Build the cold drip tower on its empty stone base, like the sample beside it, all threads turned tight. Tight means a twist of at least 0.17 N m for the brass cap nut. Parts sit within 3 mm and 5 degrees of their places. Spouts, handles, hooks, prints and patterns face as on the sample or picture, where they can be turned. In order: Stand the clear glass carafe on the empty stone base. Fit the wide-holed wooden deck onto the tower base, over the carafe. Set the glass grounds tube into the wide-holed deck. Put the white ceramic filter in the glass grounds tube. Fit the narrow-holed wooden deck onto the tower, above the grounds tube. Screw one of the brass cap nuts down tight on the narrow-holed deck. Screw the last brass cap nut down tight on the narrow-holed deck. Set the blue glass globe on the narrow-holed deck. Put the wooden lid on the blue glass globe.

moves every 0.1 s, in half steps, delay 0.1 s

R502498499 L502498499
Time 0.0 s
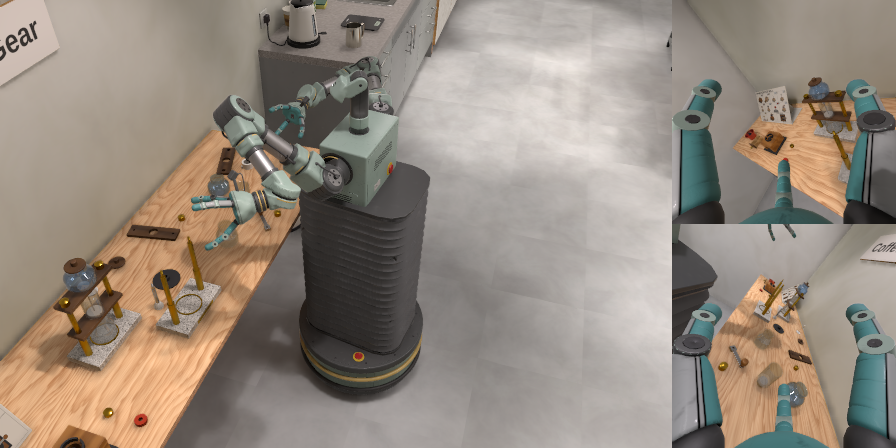C541 R443794731458507409410487541142t500418647i571541647m429541647e530776814 L405752553406507467467500594142t500582647i571459647m429459647e424713620

R502492499 L502494499
R502480499e498482499 L502480499e496486505
R502460499e496464499 L502462499e496468505
R502444499e496448499 L502444499e498452508
R502438499e498446499 L502438499e497450510
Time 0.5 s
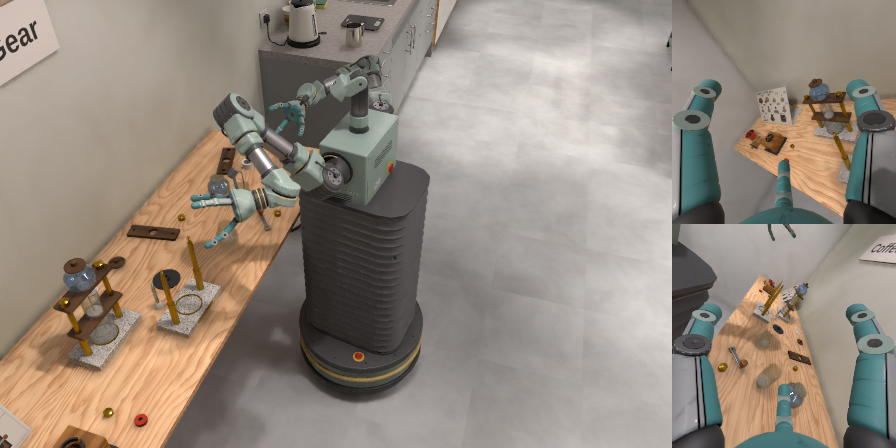C541 R443790731458507409410487541142t500418647i571541647m429541647e530771814 L404748553406507467467500594142t500582647i571459647m429459647e424708620

R502440499e498446499 L502440499e497450510
R501444498e496448499 L502444499e496452505
R501450498e496450501 L502450499e497452503
R501460498e494458500 L502460499e497454497
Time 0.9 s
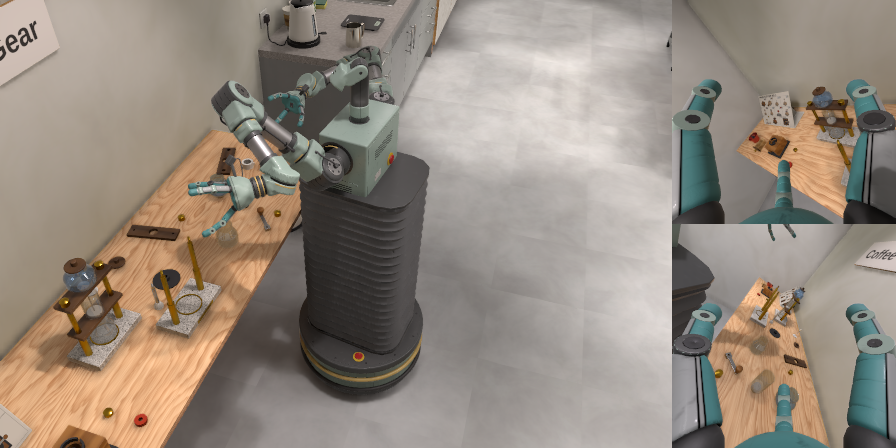C541 R443780731458507409410487541142t500418647i571541647m429541647e530761814 L405738553406507467467500594142t500582647i571459647m429459647e424699621

R502476499e496472501 L502476499e495468494
Le497486497
hold
hold
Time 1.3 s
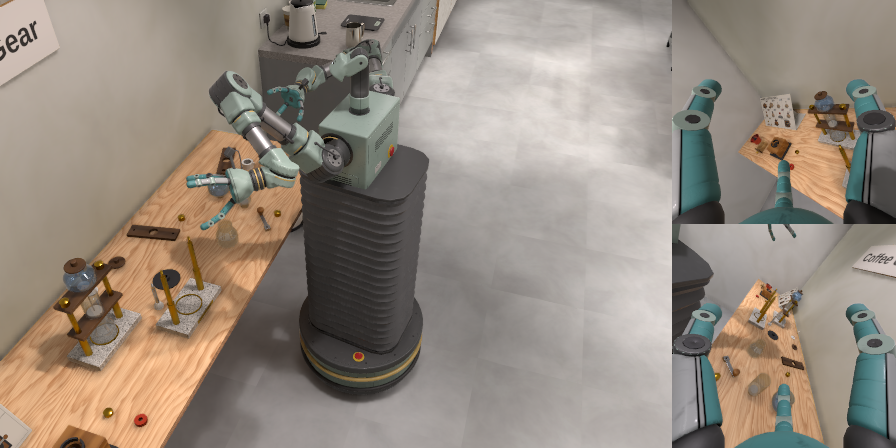C541 R443776731458507409410487541142t500418647i571541647m429541647e530758814 L405734553406507467467500594142t500582647i571459647m429459647e424695619

hold
hold
hold
R500496500
R493494502501504502500
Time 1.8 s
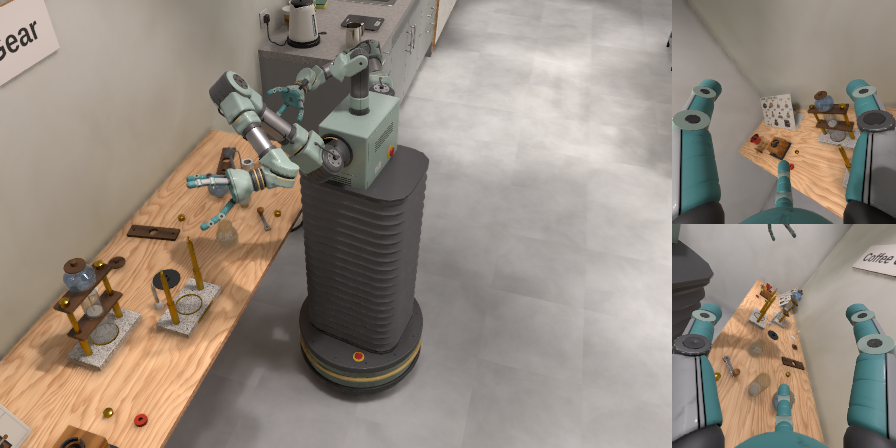C541 R443776731458507409410487541142t500418647i571541647m429541647e530758814 L405734553406507467467500594142t500582647i571459647m429459647e424695620

R484492506501508504500
R474490511502514509500
R464490516503518511500
R453486524506524514500e494502500
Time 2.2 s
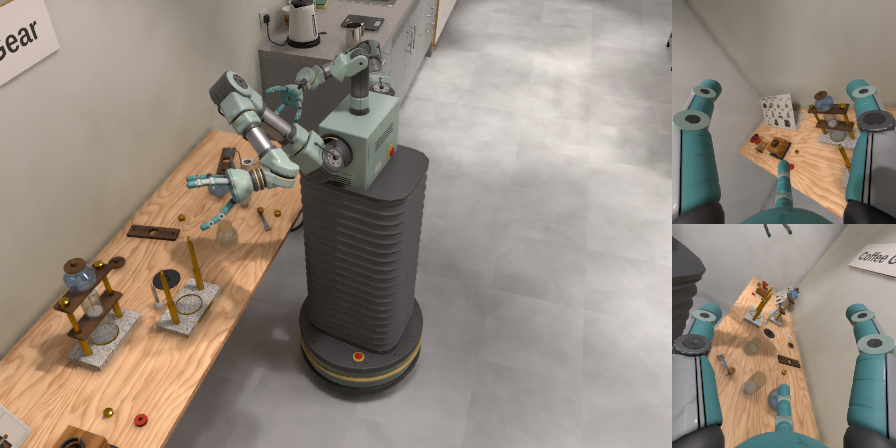C541 R439775733453506412412484545142t500418647i571541647m429541647e530759814 L405734553406507467467500594142t500582647i571459647m429459647e424695620

R445486529508530515500e492498500
R437486537510536516500e490498499
R432490544511540514500e490504499
R429492554515542513500e488504498
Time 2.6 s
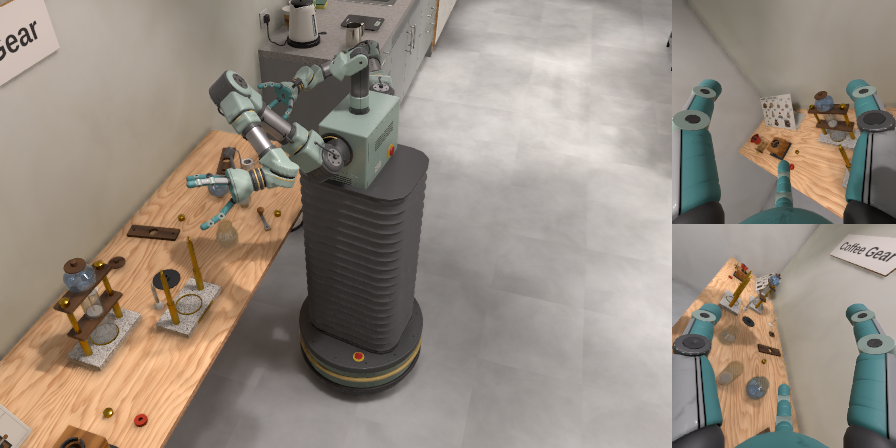C541 R428773739437505422424474559142t500418647i571541647m429541647e528759814 L405734553406507467467500594142t500582647i571459647m429459647e424694619

R429496564518544510500e487508500
R431502571523546507500e486506498 Le498502506
R435510579524548503500e487508500
R444518583528548496500e487506500
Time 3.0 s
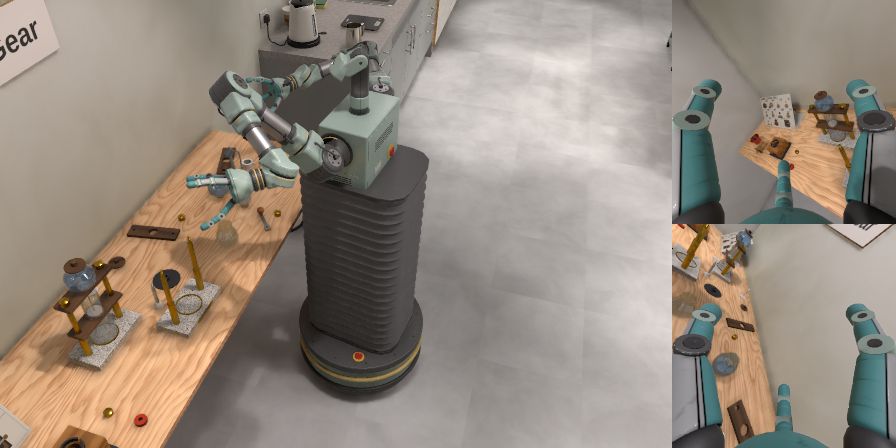C541 R415773751419509442444462574142t500418647i571541647m429541647e526760813 L405734553406507467467500594142t500582647i571459647m429459647e424694619

R451528586532548491500
R463536587536544484500e484508497
R474548586539542476500e484508497
R488552582538536470500e484506499
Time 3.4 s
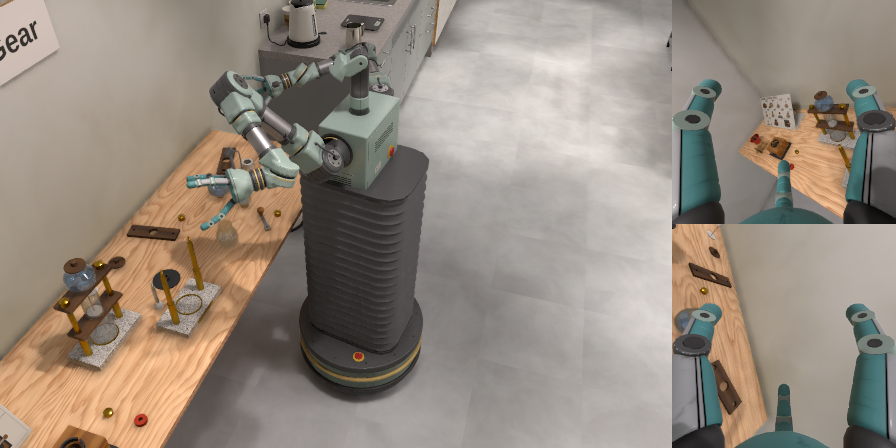C541 R406779767407523470463450578142t500418647i571541647m429541647e524761813 L405734553406507467467500594142t500582647i571459647m429459647e424695620

R501556573539530466500e480510496
R515560567539522462500e484510497
R526560560540516458500e482510497
R535560550537510455500e482508497
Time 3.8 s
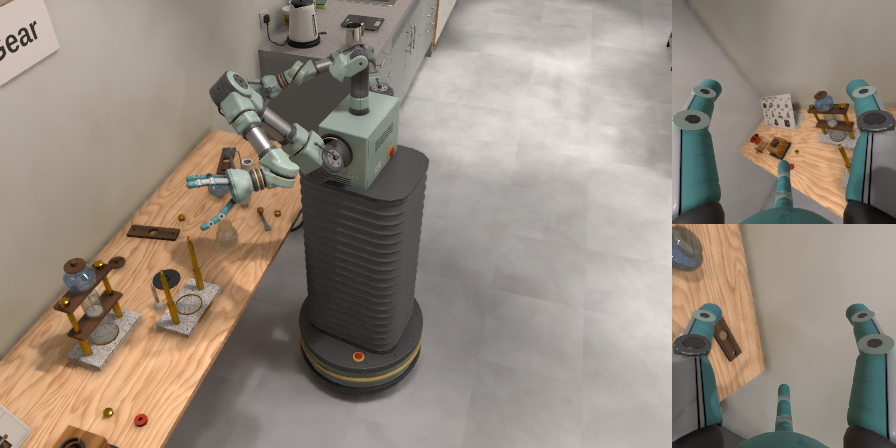C541 R406791781411546494464439571142t500418647i571541647m429541647e522763813 L405734553406507467467500594142t500582647i571459647m429459647e424694619

R542556542535502452500e482510497
R548550533531496453500e486504498
R553546526529492452500e486506498
R554540521526488456500e488504498
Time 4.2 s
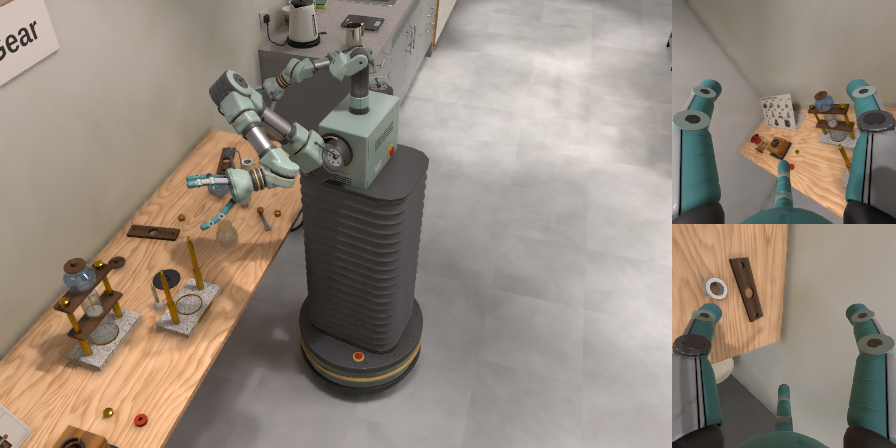C541 R413802789428569507447438558142t500418647i571541647m429541647e520764813 L405734553406507467467500594142t500582647i571459647m429459647e424695619

R552532516523486459500e486506498
R548526512520484462500e486508498 Le494504505
R544520507517484465500e488506498
R540514506515484471500e489504497 Le494496500
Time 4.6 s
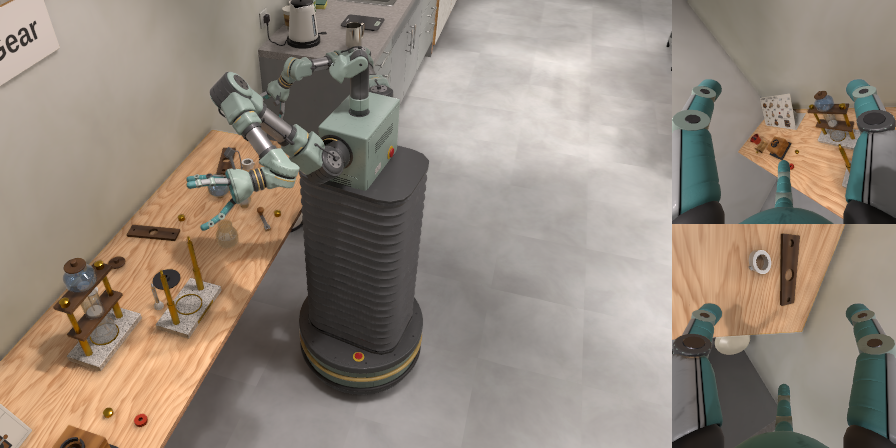C541 R423809792446583512428447544142t500418647i571541647m429541647e519765812 L405734553406507467467500594142t500582647i571459647m429459647e424695620

R534512504512486474500e489508497
R529506502508488480500 Le495500503
R520504502507490485500
R515506500505492491500 L502502499
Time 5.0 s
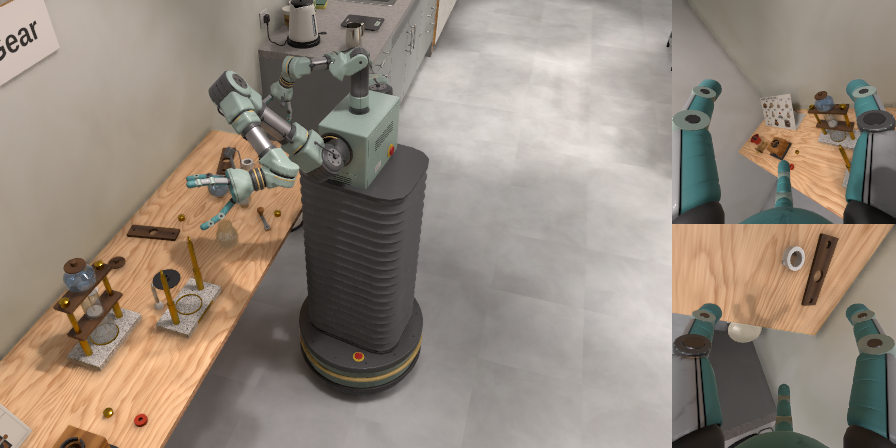C541 R429811793458590514417456534142t500418647i571541647m429541647e518766812 L405734553406507467467500594142t500582647i571459647m429459647e423695619

hold
hold
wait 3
R502496499
R505494497
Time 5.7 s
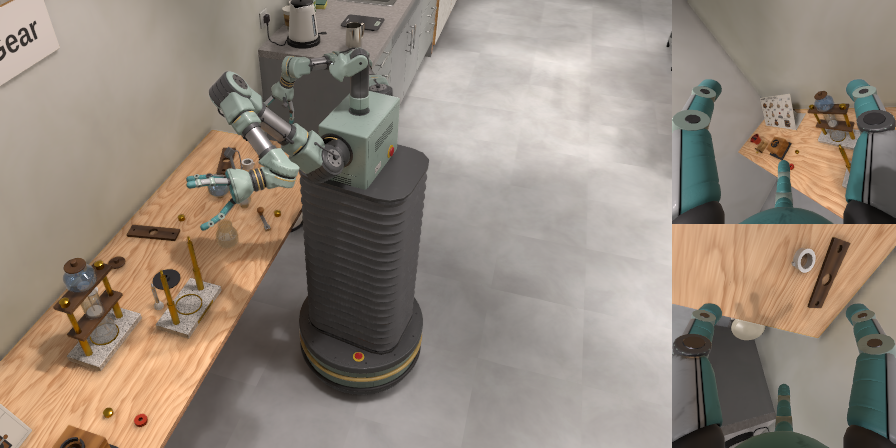C541 R430811793460591515415458531142t500418647i571541647m429541647e518766812 L405734553406507467467500594142t500582647i571459647m429459647e424695619

hold
hold
hold
hold
B500500504
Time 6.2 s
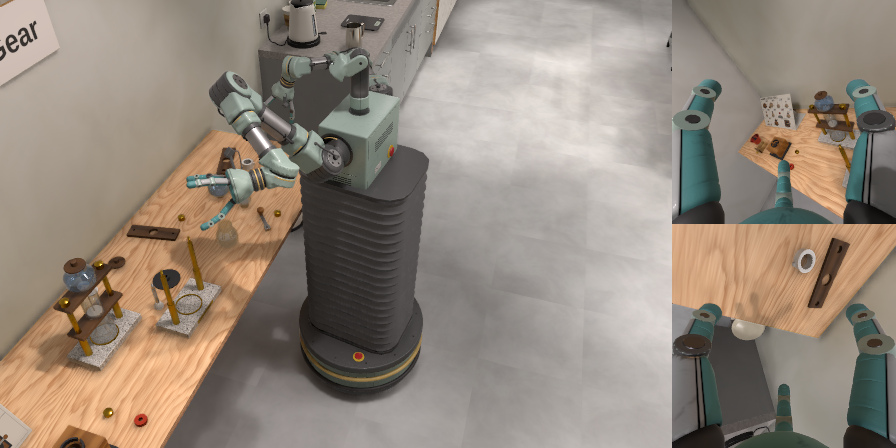C541 R430811793460591515415458531142t500418647i571541647m429541647e518766812 L405734553406507467467500594142t500582647i571459647m429459647e424695619

B500501512
B500503523
B501504534
B501505545
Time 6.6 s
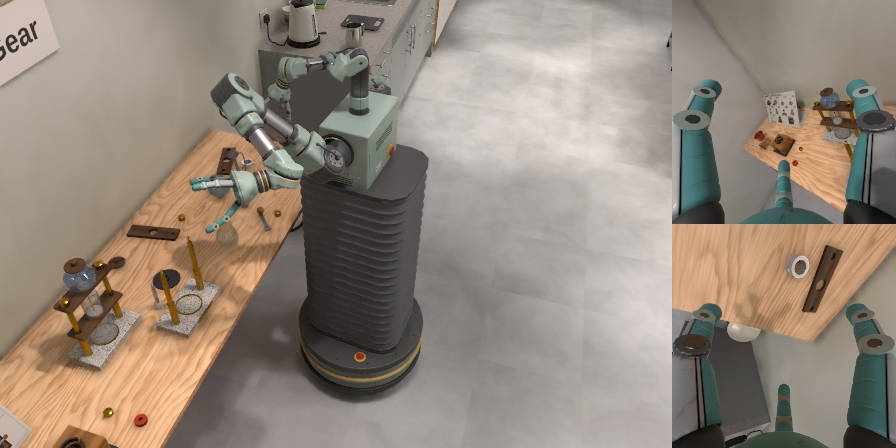C541 R425811789459591513414458527142t500418647i571541647m429541647e514766812 L410734548408507463463500593142t500582647i571459647m429459647e425695616

B501506555
B500507563
B500507570
B500508576
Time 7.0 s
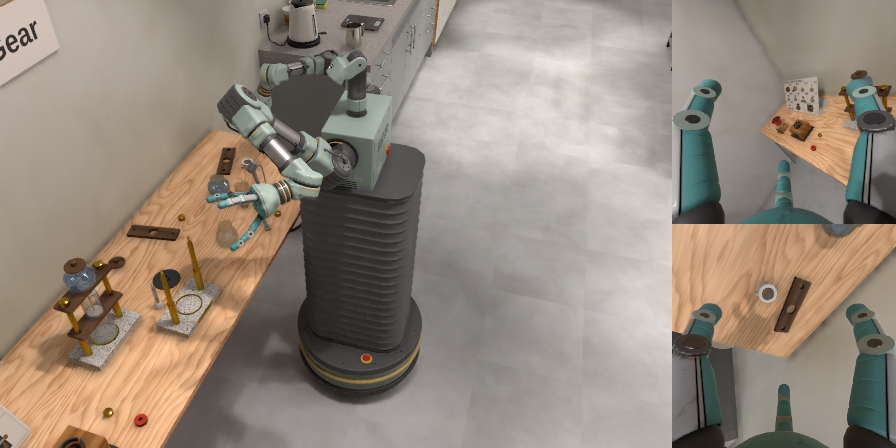C541 R403811767458591505410458511142t500418647i571541647m429541647e485766805 L432734527416507446446500584142t500582647i571459647m429459647e436695596

R502496499 B501509580
B501509584
B501509586
B501510587
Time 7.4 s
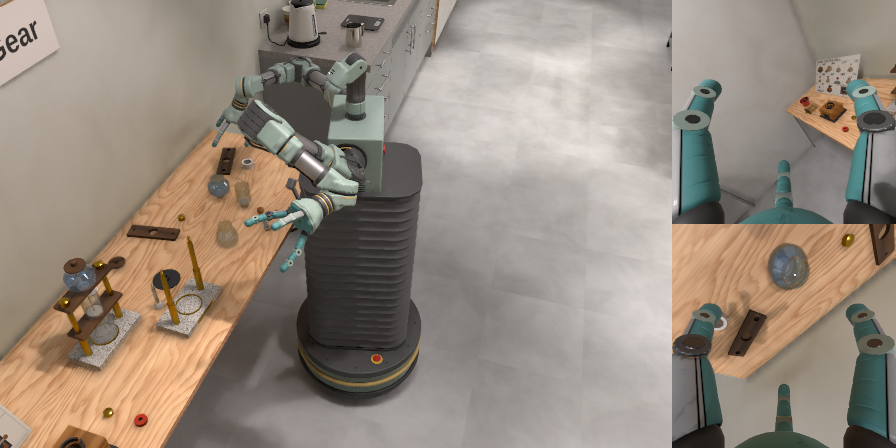C541 R382811734458591495410458490142t500418647i571541647m429541647e452766790 L466734507431507428428500570142t500582647i571459647m429459647e453695575

B501510585
B500509583
B500508579
B501508574
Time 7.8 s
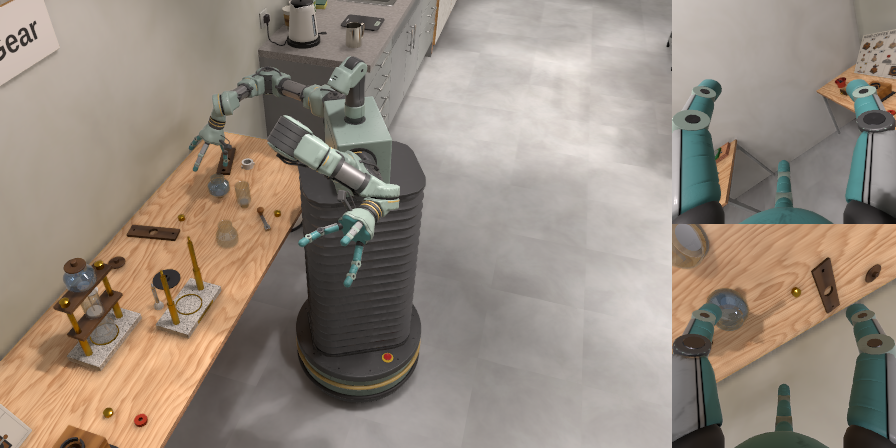C541 R369811696460591486415458469142t500418647i571541647m429541647e424766767 L503734495449508414414500551142t500582647i571459647m429459647e475695559

B501507567
B501506559
B500506550
B500505540
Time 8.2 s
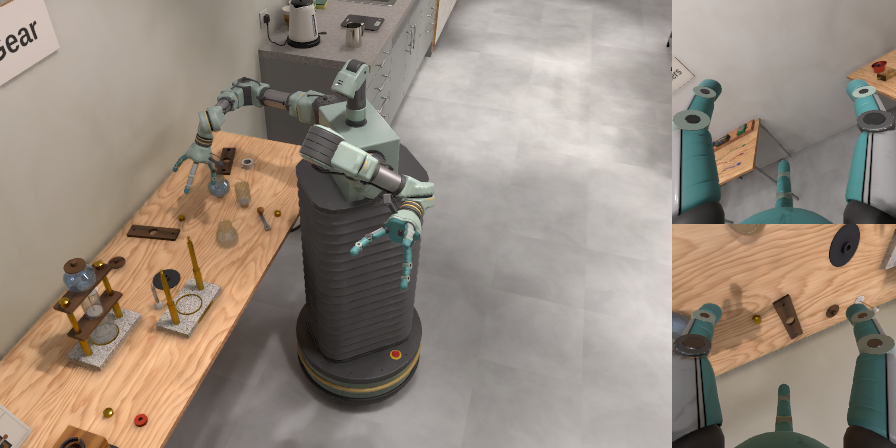C541 R365811668463591479421458455142t500418647i571541647m429541647e408766747 L532734493464507407407500536142t500582647i571459647m429459647e493695551

B500503530
B501502519
hold
hold
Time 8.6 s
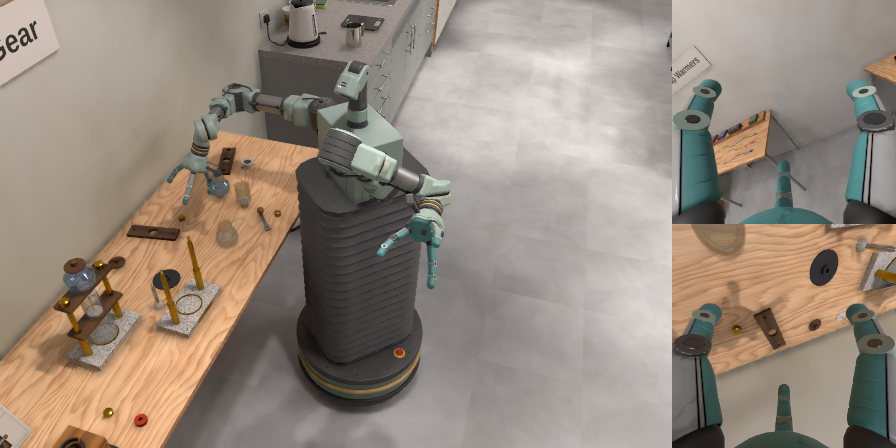C541 R365811657464591477424458450142t500418647i571541647m429541647e402766739 L543734493470507405405500530142t500582647i571459647m429459647e500695548

hold
hold
hold
hold
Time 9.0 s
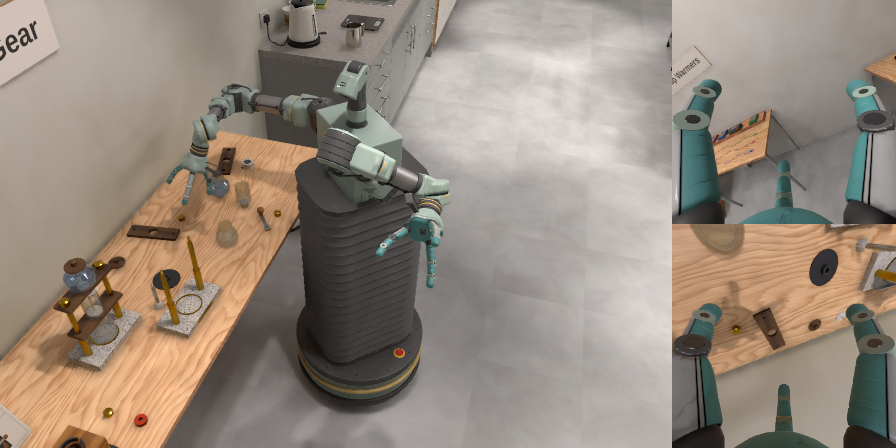C541 R365811658464591477424458450142t500418647i571541647m429541647e403766739 L542734493470507405405500530142t500582647i571459647m429459647e500695548

hold
hold
hold
R514504502t500508500i493496500m507496500
R529514502500498500500t500512500i490494500m510494500
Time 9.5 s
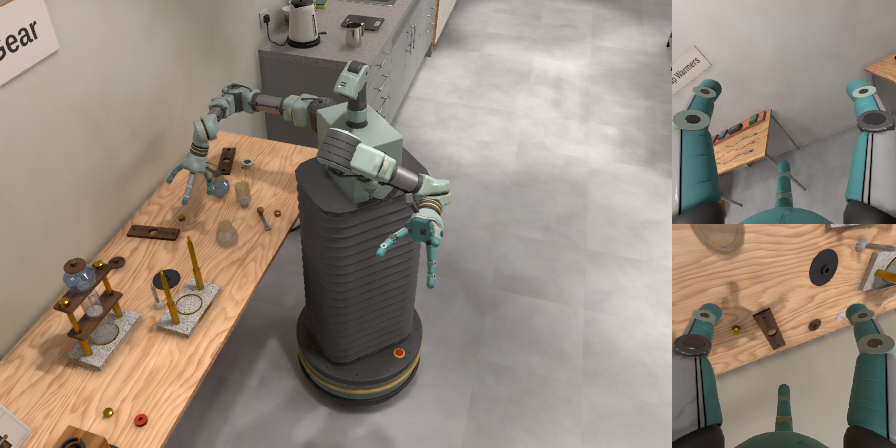C541 R365811658464591477424458450142t500420647i569540647m431540647e403766740 L542734493470507405405500530142t500582647i571459647m429459647e500695548

R555530506501492498500t500511500i490494500m510494500
R575546506501488496500t500508499i491495499m509495499
R594558507503482497500t500506500i491495500m509495500
R604564508504480495500t500505500i491495500m509495500
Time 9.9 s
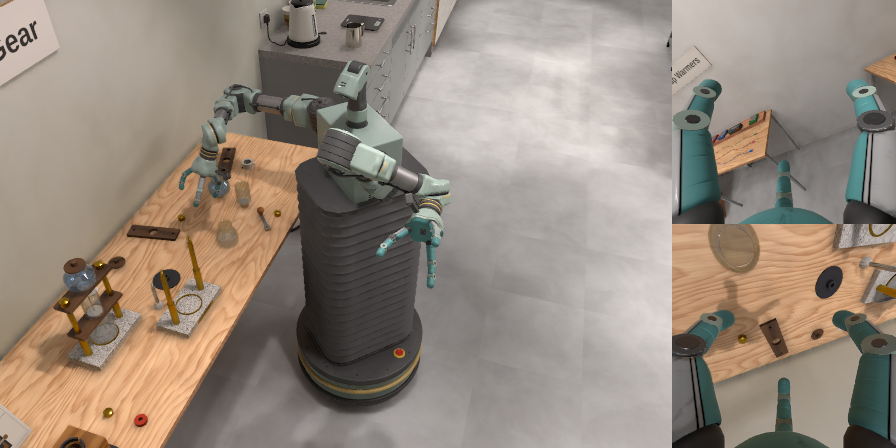C541 R377819659467591476427459445114t500434647i556532647m444532647e405769743 L542734493470507405405500530142t500582647i571459647m429459647e500695548

R606568509504480495500t500506500i496498500m504498500
R598572507504480495500t500507500i496498500m504498500
R572572503503484497500t500500501i495497500m505497500
R544566499503488497500t500511500i479488498m521488498
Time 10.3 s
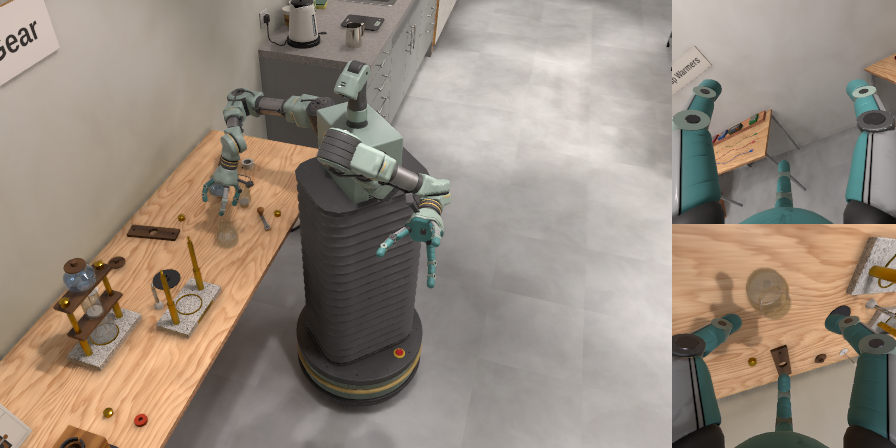C541 R394832660472593474433462436100t500440647i549529647m451529647e407776745 L542734493470507405405500530142t500582647i571459647m429459647e500695548

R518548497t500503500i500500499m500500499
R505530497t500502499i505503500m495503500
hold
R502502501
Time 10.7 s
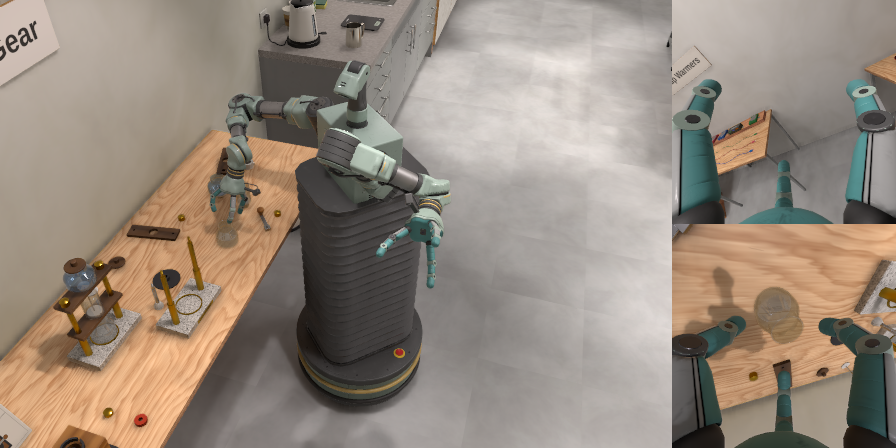C541 R396839659474593474434463434095t500443647i548528647m452528647e407780745 L542734493470507405405500530142t500582647i571459647m429459647e500695548

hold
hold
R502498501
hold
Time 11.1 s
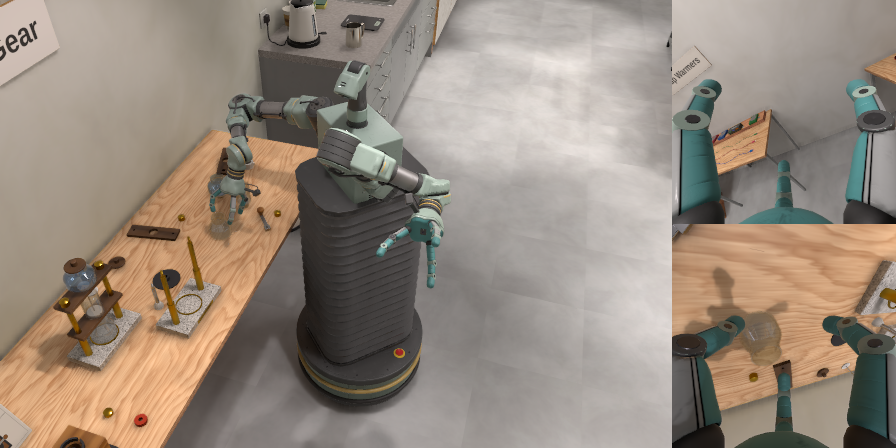C541 R396839659474593474434463434097t500443647i549528647m451528647e407780745 L542734493470507405405500530142t500582647i571459647m429459647e500695548

R501498502
R497492510500502500500
R489484522500508500500
R477474541499518502500
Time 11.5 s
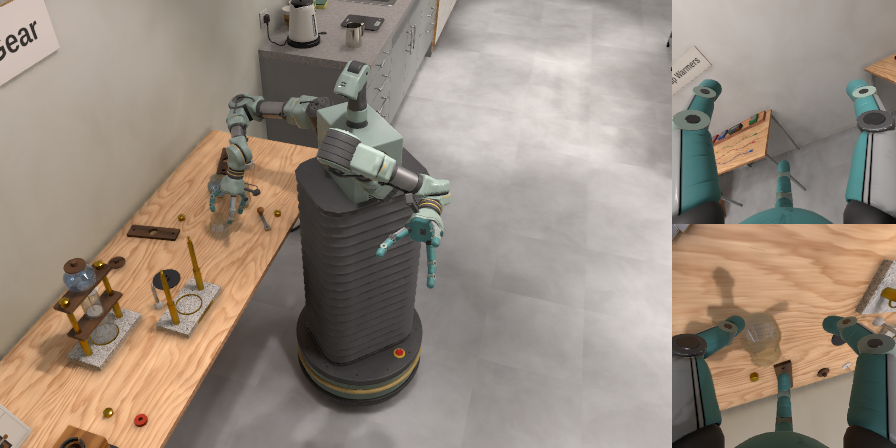C541 R395838661474593475433463435097t500443647i549528647m451528647e408779746 L542734493470507405405500530142t500582647i571459647m429459647e500695548

R466470557499526502500
R462488556498528501500
R466510542498524499500
R479524523500516500500
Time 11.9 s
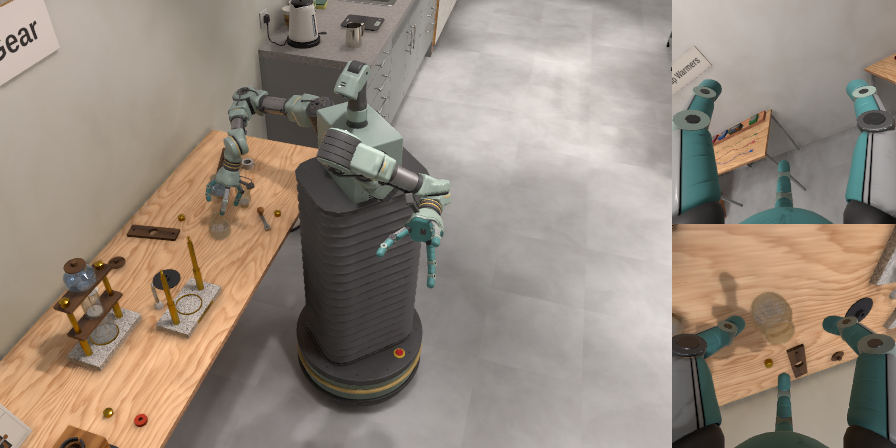C541 R389836670470593478424463446097t500443646i549528647m451528647e412776753 L542734493470507405405500530142t500582647i571459647m429459647e500695548

R489520509
hold
hold
hold
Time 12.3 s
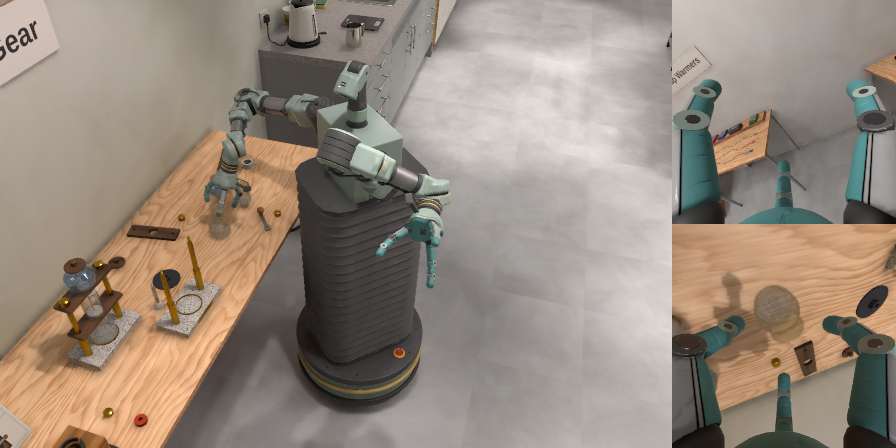C541 R387839671469593480423463449097t500443646i549528647m451528647e412777753 L542734493470507405405500530142t500582647i571459647m429459647e500695548

hold
R502506499
R501516496500502500500
R500536494
R498550491
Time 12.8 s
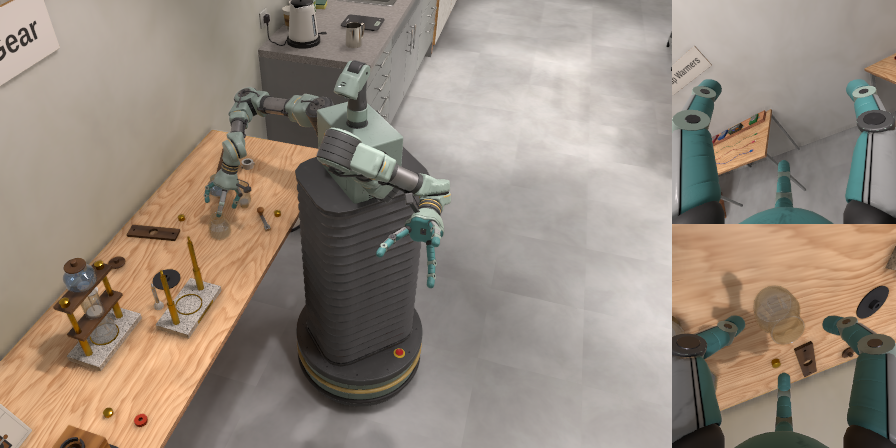C541 R387840671469593480423463449097t500443646i549528647m451528647e412778752 L542734493470507405405500530142t500582647i571459647m429459647e500695548

R497562491
R494564492
R495558494
R495548494
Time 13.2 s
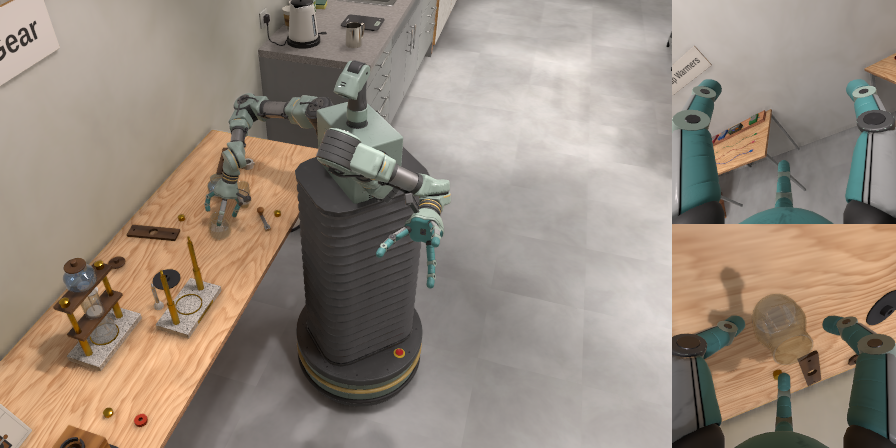C541 R386852669469593480422463450097t500443646i549528647m451528647e412785749 L542734493470507405405500530142t500582647i571459647m429459647e500695548

R497536497
R497528497
R499516498
R500508500
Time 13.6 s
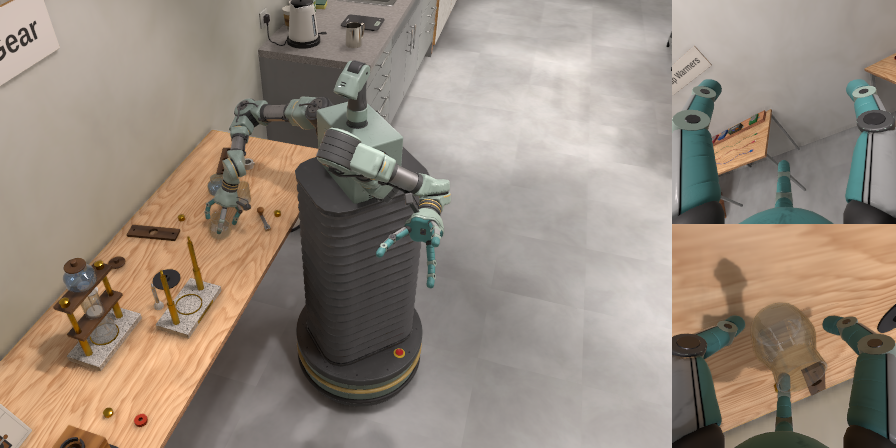C541 R385859668469593480422463449097t500443646i549528647m451528647e412788748 L542734493470507405405500530142t500582647i571459647m429459647e500695548

R500502500
hold
R502498501
Rt500505500i497498500m503498500
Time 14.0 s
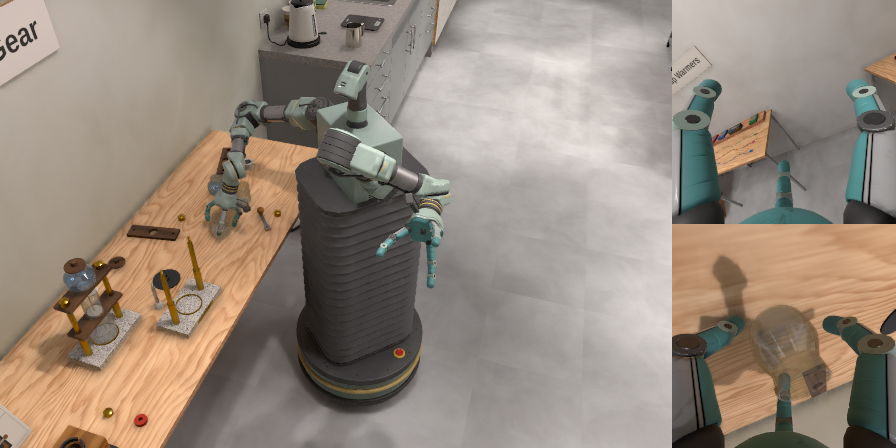C541 R385860668469593480422463450097t500443646i549528647m451528647e412789748 L542734493470507405405500530142t500582647i571459647m429459647e500695548

Rt500506500i496497500m504497500
hold
Rt500503500i496498500m504498500
Rt500504500i496498500m504498500
Rt500504500i496498500m504498500
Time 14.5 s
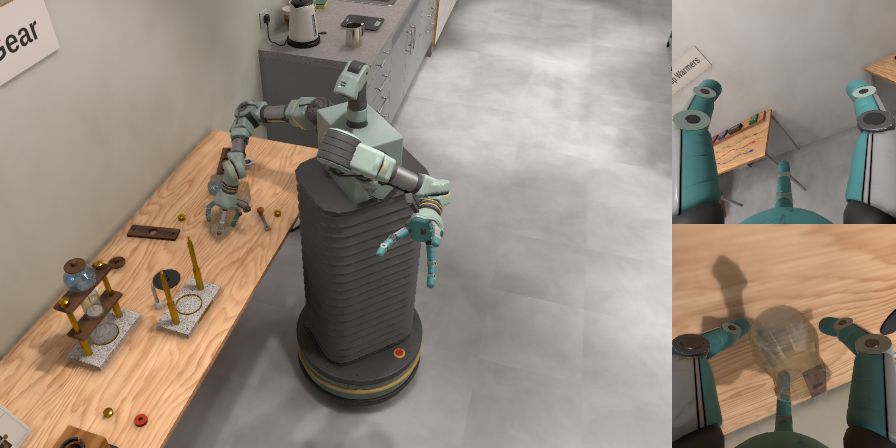C541 R385860668469593480422463449086t500449647i544525647m456525647e412789748 L542734493470507405405500530142t500582647i571459647m429459647e500695548

Rt500505500i496498500m504498500
Rt500505500i496498500m504498500
Rt500505500i496498500m504498500
Rt500505500i499500500m500500499
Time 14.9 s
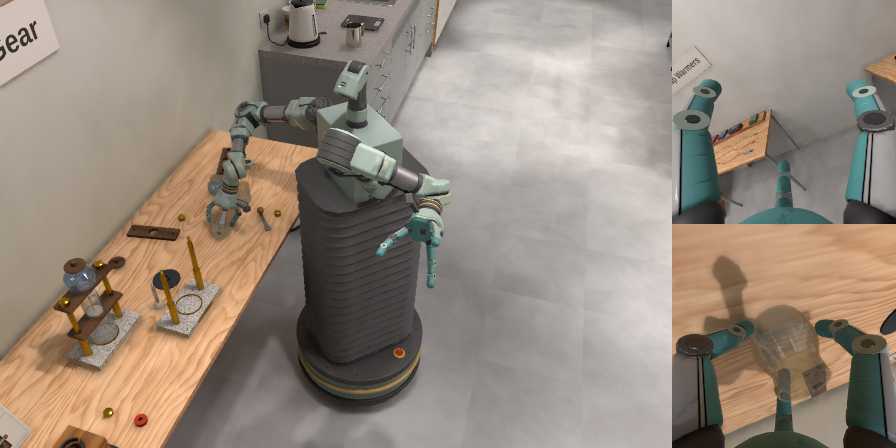C541 R385860668469593480422463449076t500456647i540523647m459524647e412789748 L542734493470507405405500530142t500582647i571459647m429459647e500695548

Rt500502500i496498500m504498500
Rt500506499i491495499m510494499
Rt500509498i486491497m515491497
Rt500510498
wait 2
R502494501
R502486499i487493497
R502470499
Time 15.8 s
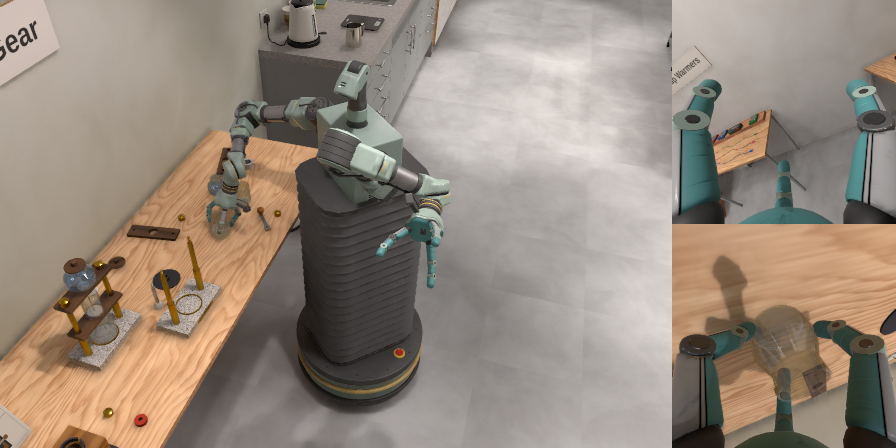C541 R385860668469593480422463449073t500457647i539522647m461523646e412788748 L542734493470507405405500530142t500582647i571459647m429459647e500695548

R502450501
R502422501500502500500
R502396499
R501378496500504500500
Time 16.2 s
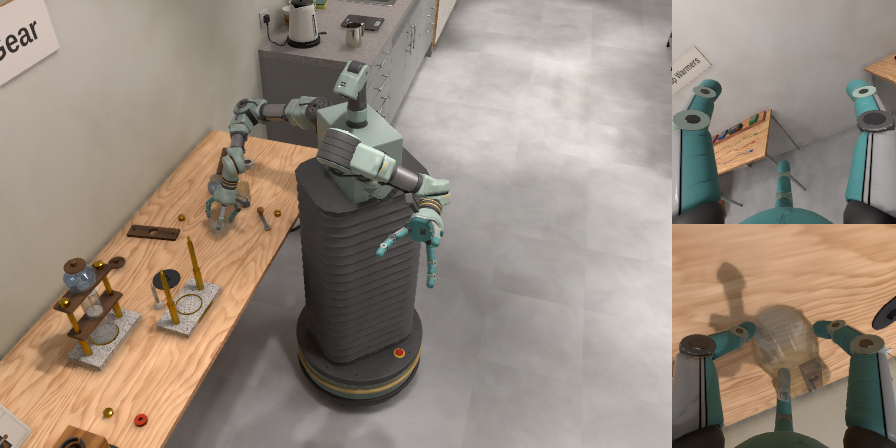C541 R385850668469593480422463450073t500457647i539522646m461523646e411783749 L542734493470507405405500530142t500582647i571459647m429459647e500695548

R499370496
R498368493500504500500
R497368491500506500500
R496368486500506500500
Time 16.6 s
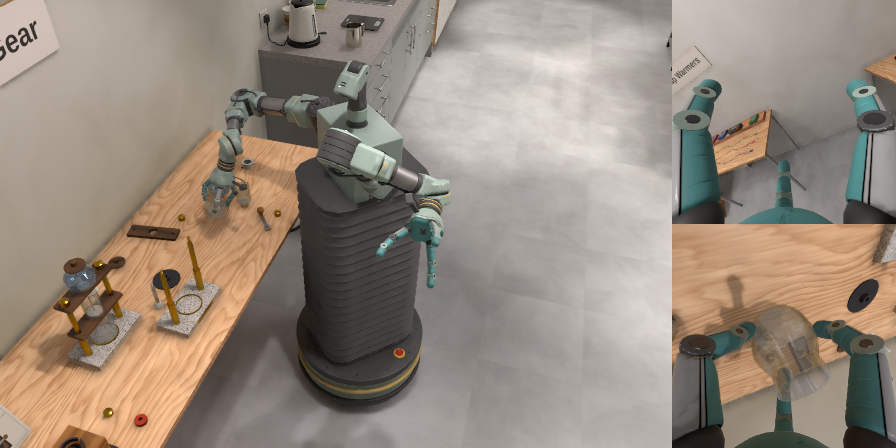C541 R385828667468593481421463452073t500457647i539522646m460523646e408772748 L542734493470507405405500530142t500582647i571459647m429459647e500695548

R493370483500506500500
R490370478500506500500
R488372471500506500500
R484376462500506500500
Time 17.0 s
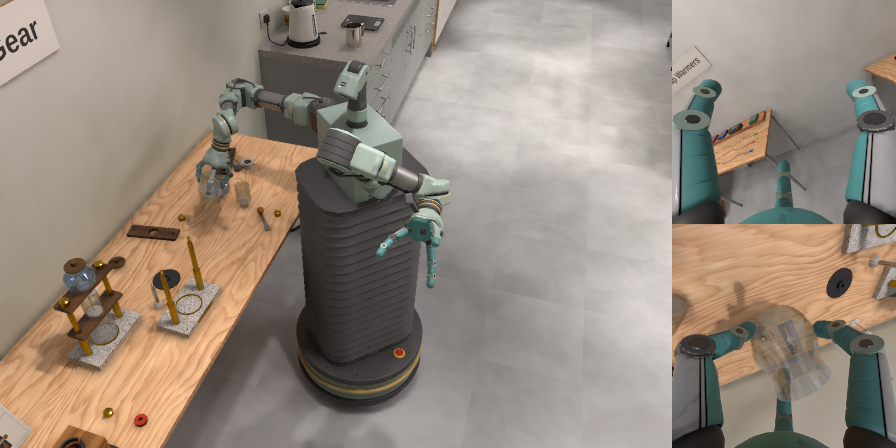C541 R383805664467593482419463455073t500457647i539522646m460523646e404759743 L542734493470507405405500530142t500582647i571459647m429459647e500695548

R479382452500506500500
R469396436500506500500
R462412420499506502500
R454442403499506502500
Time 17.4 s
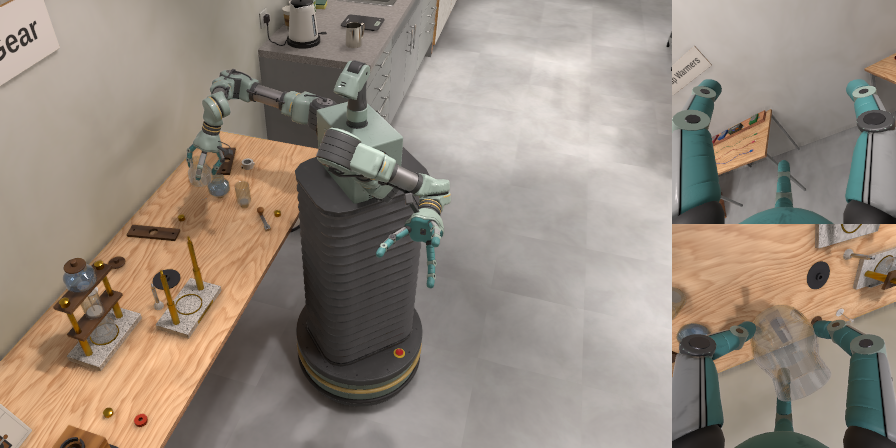C541 R379785654467593483417463458073t500457647i539522646m460523646e400746730 L542734493470507405405500530142t500582647i571459647m429459647e500695548

R451468391499506502500
R453488384500506500500
R461494380499506502500
R470498376499506502500
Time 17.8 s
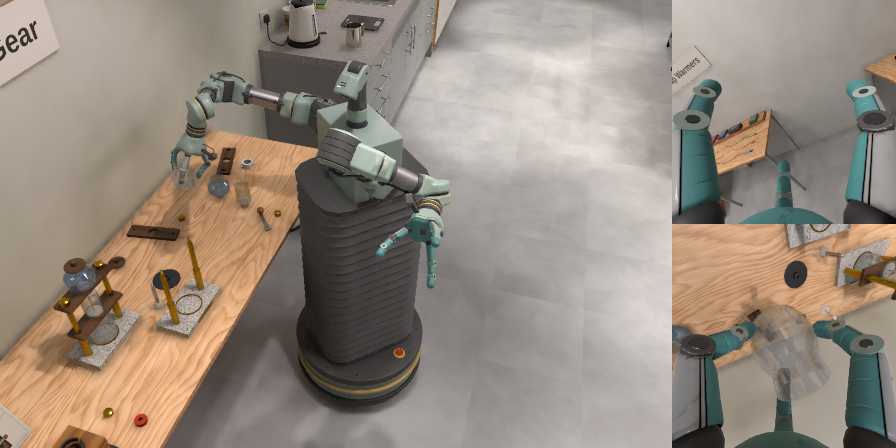C541 R370780635467593484416463461073t500457647i539522646m460523646e396742709 L542734493470507405405500530142t500582647i571459647m429459647e500695548

R481498375499506502500
R494498375498506501500
R503498373498506501500i487494498m513493498
R515500373498506501500e523506367
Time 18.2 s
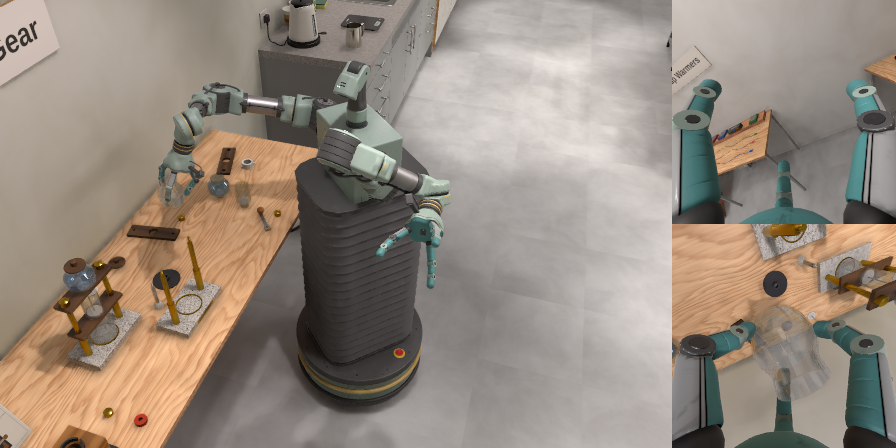C541 R366779612466593486414463464073t500457647i539522646m460523646e397740686 L542734493470508405405500530142t500582647i571459647m429459647e500695548

R521506375499506502500e532512366
R526526385499506502500
R525552397499506502500
R523580417498506501500
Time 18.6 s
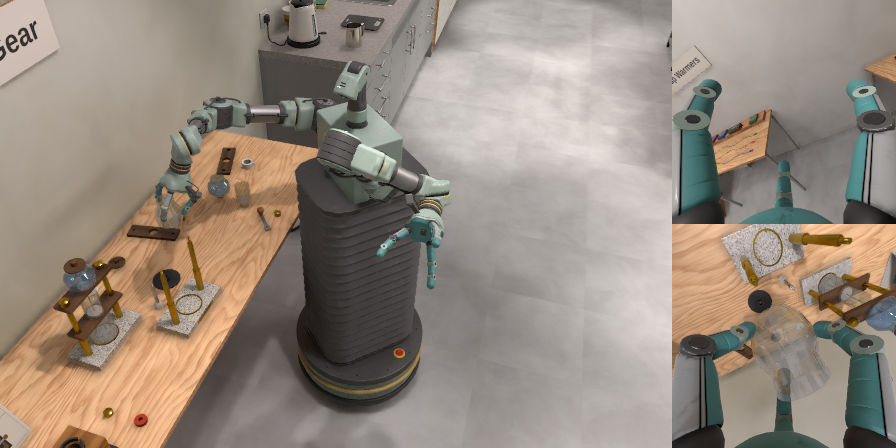C541 R370782590465593487413463467073t500457647i539522647m460523646e403743664 L542734492470508405405500530142t500582647i571459647m429459647e500695548

R518598434498506501500
R514610452498506501500
R511618464499506502500
R508622473499506502500
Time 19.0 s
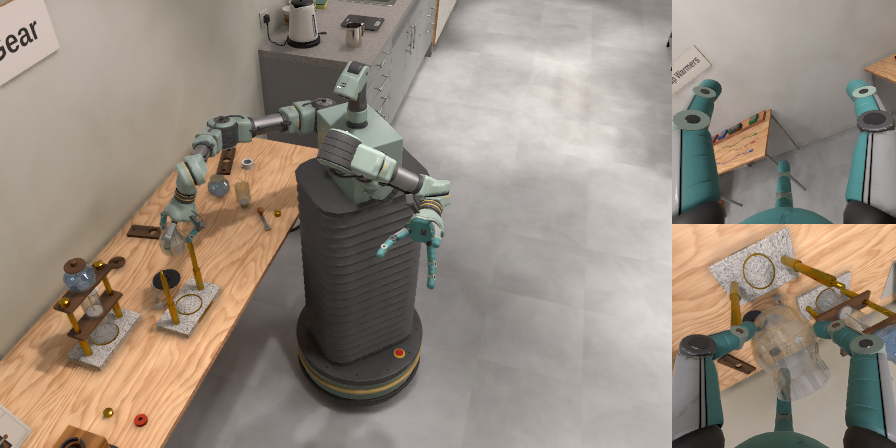C541 R373800578464593488412462471073t500457647i539522647m460523646e406755653 L542734493470508405405500530142t500582647i571459647m429459647e500695549

R508624480
R507624485498504501500
R505624491
R504624495498504499500
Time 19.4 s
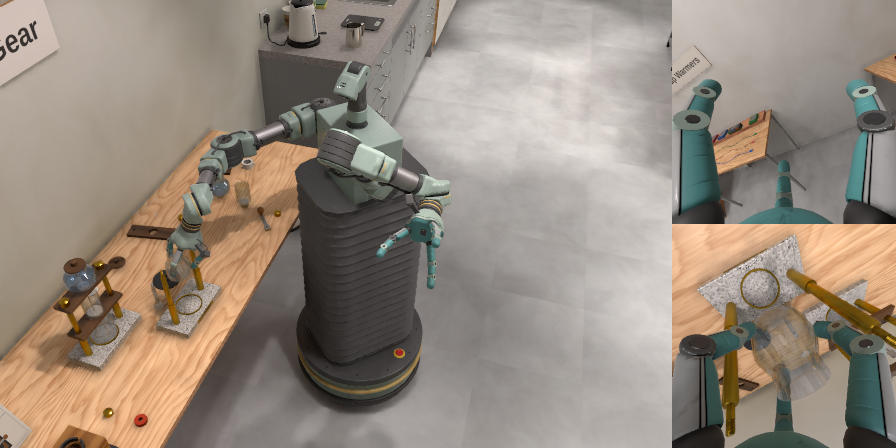C541 R374823573463592489411462474073t500457647i539522647m460523646e409769649 L542734493470508405405500530142t500582647i571459647m429459647e500695548

R503620497500502500500
R502604499
R504582501
R503552503
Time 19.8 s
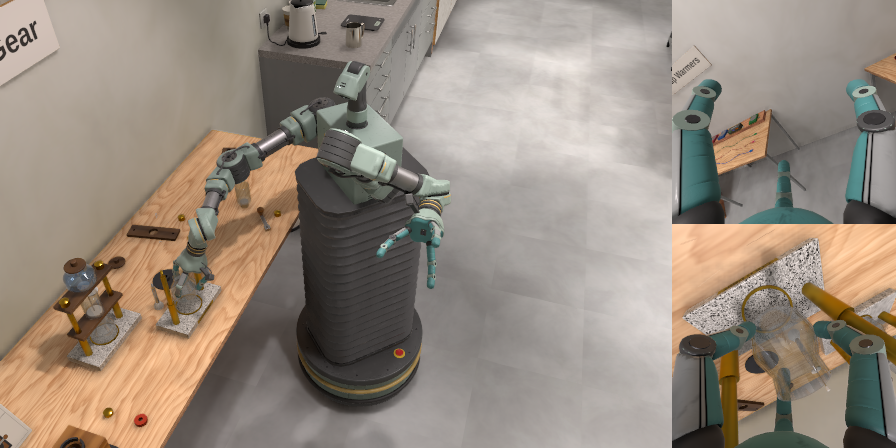C541 R374844572464593490411462475073t500457647i539522647m460523646e413781646 L542734493470508405405500530142t500582647i571459647m429459647e500695549

R503530503
hold
hold
hold
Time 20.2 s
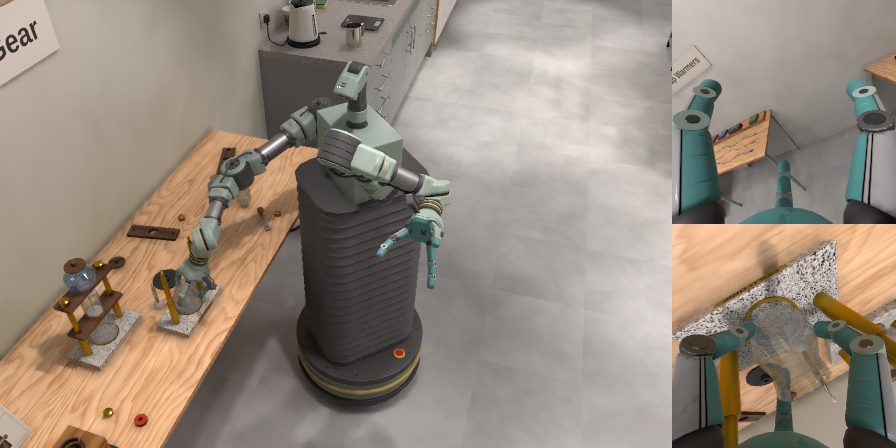C541 R374850572463592490411462475073t500457647i539522647m460523646e414783645 L542734493470507405405500530142t500582647i571459647m429459647e500695549

hold
hold
R502496507
R502494509
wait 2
